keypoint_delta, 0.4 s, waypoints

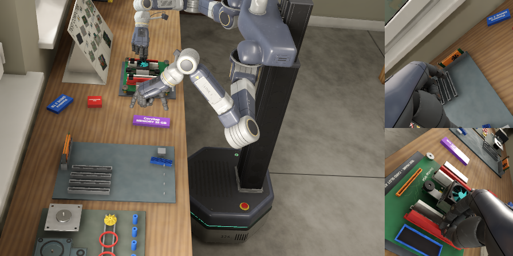R -89 1219 1841, 0 100 0, 5 0 -100, 0, tips 15 44 124, 24 50 125, 5 48 123, -11 43 56, -22 42 51. L -34 1043 1276, 0 100 -1, 100 0 4, 72, tips 15 13 123, 15 -106 123, 6 -43 74, -10 -40 66, -21 -39 59. Base. Camera 1293, 7 66 75, 99 -11 0

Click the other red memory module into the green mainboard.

R501485501500500499500500499t503519492i498492497m501494497r500500500l501499500 L501500500504500499495499499t500500500i500499500m500500499r500500499l501500499 B500500500
